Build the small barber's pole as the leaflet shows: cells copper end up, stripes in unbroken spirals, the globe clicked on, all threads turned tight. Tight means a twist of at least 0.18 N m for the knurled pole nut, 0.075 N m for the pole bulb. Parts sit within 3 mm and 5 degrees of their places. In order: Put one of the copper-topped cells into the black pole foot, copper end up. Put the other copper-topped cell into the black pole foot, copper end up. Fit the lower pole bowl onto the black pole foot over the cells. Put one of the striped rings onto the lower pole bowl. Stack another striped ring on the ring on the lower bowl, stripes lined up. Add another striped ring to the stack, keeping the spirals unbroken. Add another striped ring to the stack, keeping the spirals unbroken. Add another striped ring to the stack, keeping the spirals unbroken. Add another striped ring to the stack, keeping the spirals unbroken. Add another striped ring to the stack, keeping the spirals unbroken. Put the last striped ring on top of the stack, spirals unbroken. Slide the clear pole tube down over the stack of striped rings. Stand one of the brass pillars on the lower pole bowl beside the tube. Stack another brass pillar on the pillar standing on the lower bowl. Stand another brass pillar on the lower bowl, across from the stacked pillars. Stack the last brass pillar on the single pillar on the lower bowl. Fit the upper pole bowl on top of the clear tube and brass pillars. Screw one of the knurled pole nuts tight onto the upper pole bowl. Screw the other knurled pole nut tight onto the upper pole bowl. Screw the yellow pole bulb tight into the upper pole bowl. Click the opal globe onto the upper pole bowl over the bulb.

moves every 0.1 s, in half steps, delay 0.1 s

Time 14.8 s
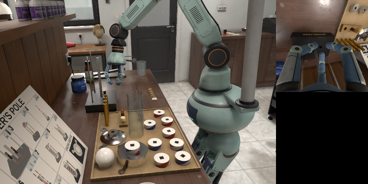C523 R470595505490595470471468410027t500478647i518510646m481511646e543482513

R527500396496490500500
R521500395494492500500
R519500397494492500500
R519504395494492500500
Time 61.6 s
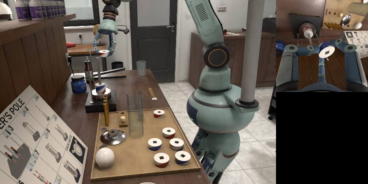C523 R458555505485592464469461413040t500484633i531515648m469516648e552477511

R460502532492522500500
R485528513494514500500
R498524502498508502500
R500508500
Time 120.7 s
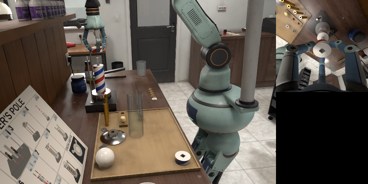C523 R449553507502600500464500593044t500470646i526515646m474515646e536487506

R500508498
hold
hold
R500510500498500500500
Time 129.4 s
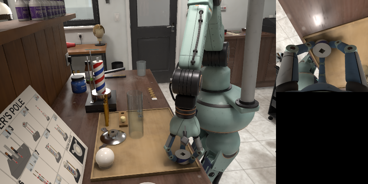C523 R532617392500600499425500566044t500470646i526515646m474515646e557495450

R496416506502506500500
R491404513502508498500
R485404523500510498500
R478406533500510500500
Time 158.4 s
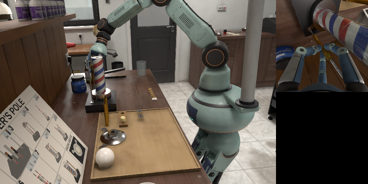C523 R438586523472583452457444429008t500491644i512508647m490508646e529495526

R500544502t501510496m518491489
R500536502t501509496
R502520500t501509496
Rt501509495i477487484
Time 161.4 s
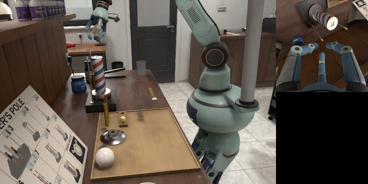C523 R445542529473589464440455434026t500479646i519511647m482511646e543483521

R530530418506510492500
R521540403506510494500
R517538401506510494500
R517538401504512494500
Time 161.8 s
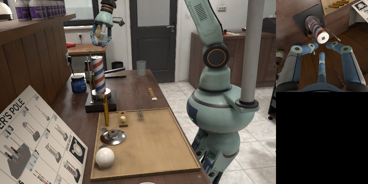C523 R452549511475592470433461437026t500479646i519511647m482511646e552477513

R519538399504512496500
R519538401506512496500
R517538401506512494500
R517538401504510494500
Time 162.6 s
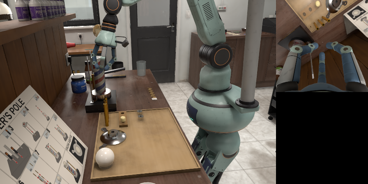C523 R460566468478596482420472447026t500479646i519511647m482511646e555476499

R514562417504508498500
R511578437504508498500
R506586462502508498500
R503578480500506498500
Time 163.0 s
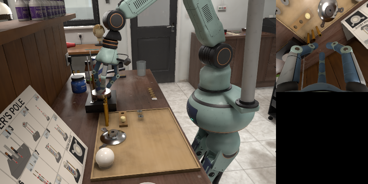C523 R463581452478597488416475451026t500479646i519511647m482511646e549480491

R502558494
R500532500500500500500
hold
hold
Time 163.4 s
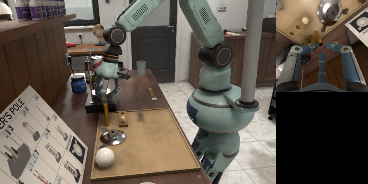C523 R463591450479597488415476453026t500479646i519511647m482511646e544483488

hold
R500528500
R500556500
R498566500
R498558500
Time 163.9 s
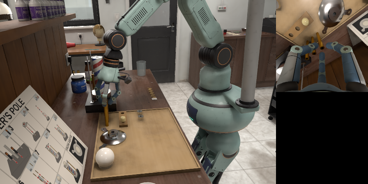C523 R463598450479597488415476453026t500479646i519511647m482511646e541485487

R500536500
hold
R500500500
hold
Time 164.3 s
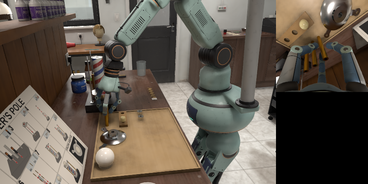C523 R463606450479597488415476453026t500479646i519511647m482511646e537488485

Rt500504500i495497500m504498500
hold
Rt500504500i495497500m504498500
Rt500504500i495497500m504497500
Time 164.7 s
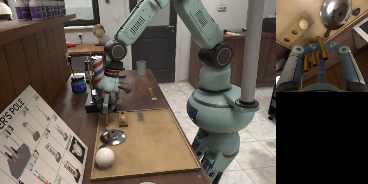C523 R463606450479597488415476453019t500483646i515509647m485509647e537488485

Rt500504500i495497500m504497500
Rt500504500i495497499m504497500
Rt500500501i499499499m505498500
Rt500503498i494497497m505497497
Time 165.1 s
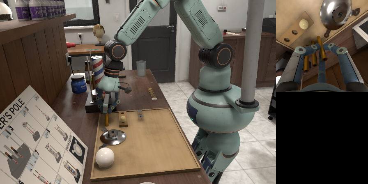C523 R463606450479597488415476453011t500486647i511507647m488507647e537488485

Rt500509495i487493493m511494493
Rt500515492i481489488m517490488
R500498500t500510495i487492492m512493493
R500482500
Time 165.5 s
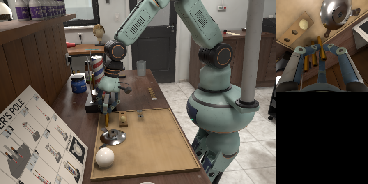C523 R463606450479597488415476453008t500487646i509506646m490506646e537488485

R500460500500502500500m511493493
R500434502500504500500
R498414508500506498500t500511495i488491492m512492493
R493404520500508496500t500512493i486490490m514492491
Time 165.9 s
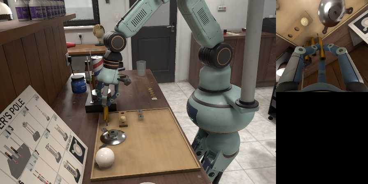C523 R463595450479597489414476455008t500487646i509506646m490506646e541485487

R488404535500510496500t500514493i484489489m515491490
R481412551500512496500t500515492m516490489
R475418565502514496500i484489489
R474428573502514496500m515490490
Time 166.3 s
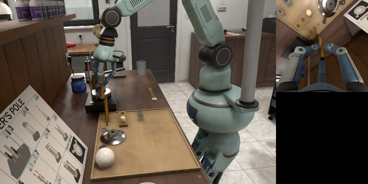C523 R459574460481598490410478462007t500487646i509505646m490506645e548480492

R472430578502514496500
R472430578502516496500
R472430576502516496500
R472430576502516496500
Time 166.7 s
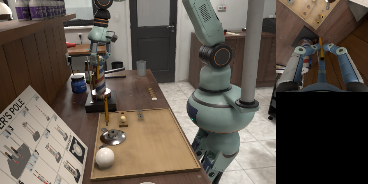C523 R453559477483598493406481473007t500487646i509505646m490506645e548479498

R474432575502516496500
R474432575502516496500
R472432578502516496500i485488489
R472432578502516496500
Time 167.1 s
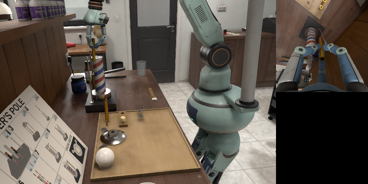C523 R447543493485599495403485484007t500487646i509505646m490505645e545481502

R472432578502514498500
R472432578504514498500
R472440578504514496500
R474480569502512498500
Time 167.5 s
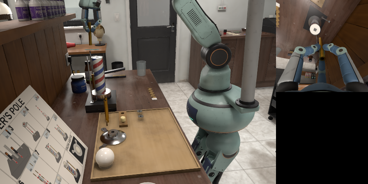C523 R441528511487599498401487495007t500487646i509505646m490505645e535487507

R475520561502510498500
R486540537502508498500
R495542512i485488489m514489490
R502524500
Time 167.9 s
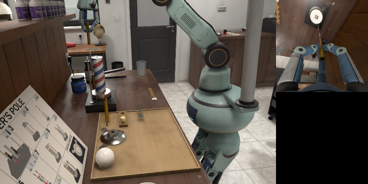C523 R437532522489599499401489502007t500487646i509505646m490505645e527494512

hold
R500500500
hold
R498502500
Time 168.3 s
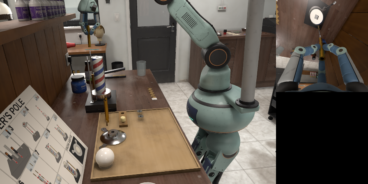C523 R437534522489599500401489502007t500487646i509505646m490505645e529492512

R496508500500502496500
R496516500498502494500
R494518500498500494500
R496512500
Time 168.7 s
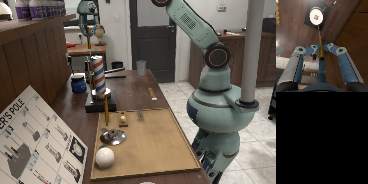C523 R437537521492600499400492502007t500487646i509505646m490505645e527494513

R498508500
Rt500516491i486487489m513489491
hold
hold
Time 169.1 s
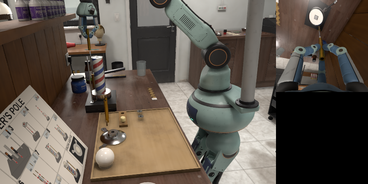C523 R436538521493600499400493502007t500487646i509505646m490505645e525496513

R502500498
R502500498498500498500
R502500500
R500504502
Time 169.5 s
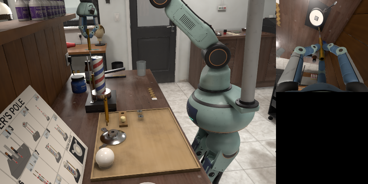C523 R437538521493600498400494502007t500487646i509504646m490505645e525496513

R500506500
R500508500
R502508500
R502508500
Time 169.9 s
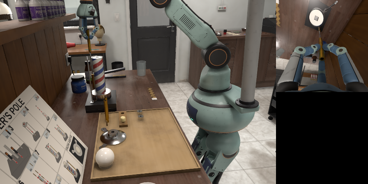C523 R437540521494600498400494502007t500487646i509504646m490505645e525496513

R500504500
hold
hold
hold
R500518500
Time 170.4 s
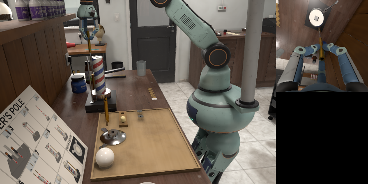C523 R437541521493600498400494502007t500487646i509504646m490505645e526495513

R500538500
R500552500i486487490
R500558500
R500562500
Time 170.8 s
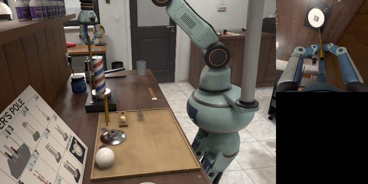C523 R437548521494600498400494502007t500486646i509504646m490505645e527494513

R500564500
R500562500t500517490i486488490m512489492
R500558500
R500546500
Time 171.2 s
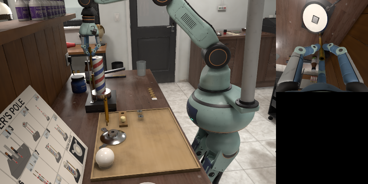C523 R437562521494600498400494502007t500487646i510504646m490505645e527494512

R500532500
R502518500
hold
hold
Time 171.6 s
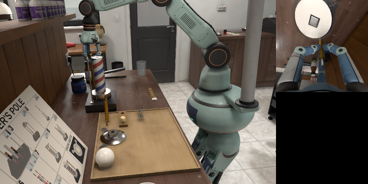C523 R437570521494600498400494502007t500487646i510504646m489505646e527494512

hold
Rt500513493i490491493m510492494
Rt500504498i496497498m503497498
Rt500499500i501500500m499500500
Rt500497500i503501500m497502500
Rt500496500i504502500m496502500
Rt500493500i509505500m493505500
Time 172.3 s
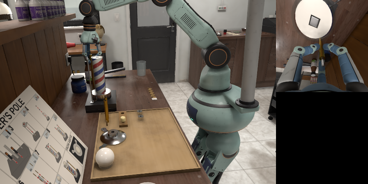C523 R437570521493600498400493502012t500484646i511505646m488506646e527494512

Rt500495500i507505500
Rt500498500
Ri501502500m499501501
hold
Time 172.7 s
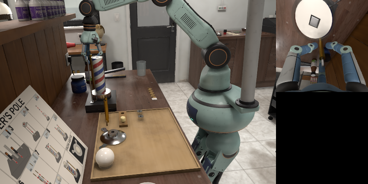C523 R437570521493600498400494502027t500478646i519510646m481510646e527494512

R500494500
R500472500500502502500
R504446500502504502500
R518420497504508504500
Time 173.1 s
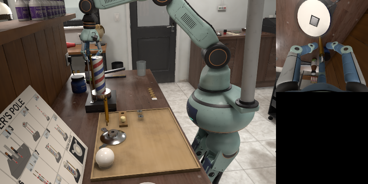C523 R437566521493600498400493503026t500479646i519511646m482510647e528494512

R536414494504512506500
R561432483504514508500
R578460466504516508500
R571488438504516508500
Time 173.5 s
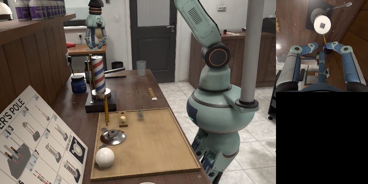C523 R447550519488599503402487512026t500479646i519511646m482510647e539485510

R552510413502518508500
R531524402502518508500
R519530399504518508500
R515532399503518510500
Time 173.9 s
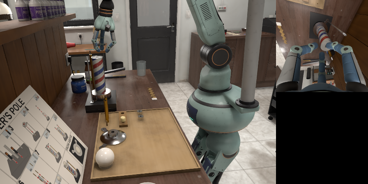C523 R457553500481598508405480525026t500479646i519511646m482510647e554476504

R515534399503518510500
R515544401503518510500
R511558409501516510500
R510572423501516512500
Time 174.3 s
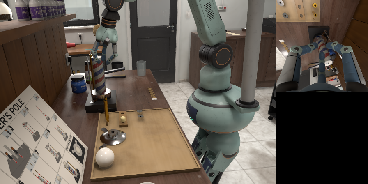C523 R460561478475596514411472537026t500479646i519511646m482510647e555476497

R509586439501516512500
R506594458501514510500
R503594474498510508500
R501580488498506506500
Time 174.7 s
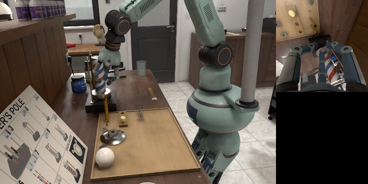C523 R462581466470594518418465546026t500479646i519511646m482510647e550479490

R502562496500504504500
R500534500
hold
hold
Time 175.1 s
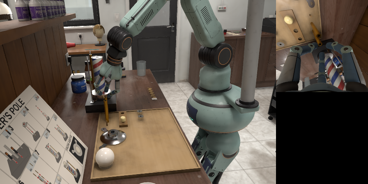C523 R462592465468593519420463548026t500479646i519511646m482510647e545483486

hold
R500528500
R500554500
R498564500
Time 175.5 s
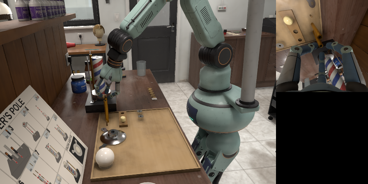C523 R462596465468593519420463548026t500479646i519511646m482510647e544484486

R498558500
R500536500
R502512502
hold
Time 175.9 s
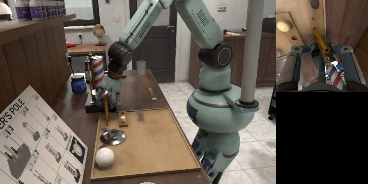C523 R462606465468593519420463548026t500479646i519511646m482510647e539488483

hold
Rt500505500i496498500m505498500
hold
Rt500505500i496498500m505497500
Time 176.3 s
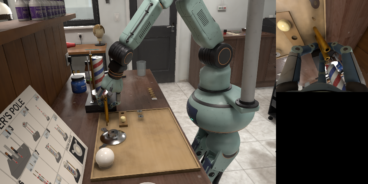C523 R462606466468593519420463548022t500481646i517510646m484510647e539488483

Rt500505500i496497500m505497500
Rt500505500i496497500m505497500
Rt500505500i496497500m505497500
Rt500499500i500500499
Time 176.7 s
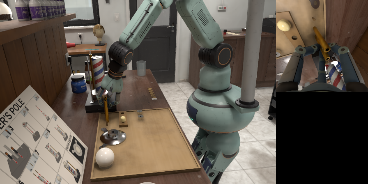C523 R462606466468593519420463548012t500487647i513508647m489507647e539488483

Rt500505497i492495496m508495495
Rt500511494i485491491m514492490
Ri485492492m513493491
R500498500
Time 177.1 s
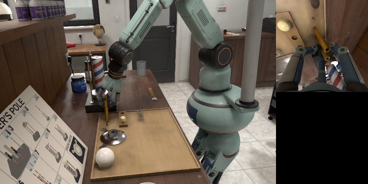C523 R462606466468593519420463548008t500488646i513507646m491505646e539488483

R500482500m512494493
R500462500500502500500
R500436500498504500500
R498416502498508498500i485492491m513494492
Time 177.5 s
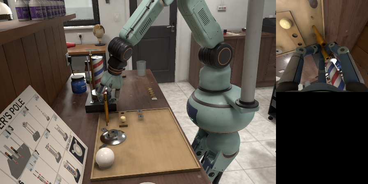C523 R462600466468593519421463549008t500488646i512507646m491505646e541486484

R493402510498512496500t500512494i484491490m515493491
R485398517496516496500t500513493i482490489m517492490
R477398525496520496500t500514493m518492489
R472402532496522496500i482489489
